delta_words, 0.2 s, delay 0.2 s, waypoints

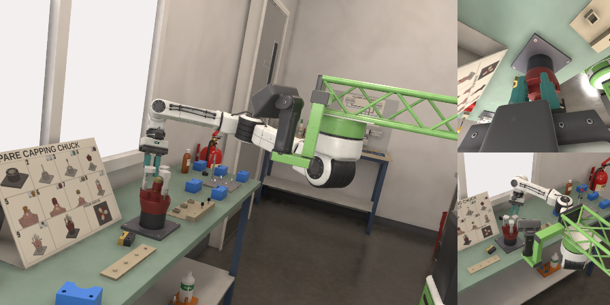R -217 397 1351, 6 93 -35, 89 10 44, 23. Base. Camera 564, 3 20 98, 99 -17 0

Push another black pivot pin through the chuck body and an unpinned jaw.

R right 60 away 40 tipnear 1 ccw 21 tipleft 32 B500500500
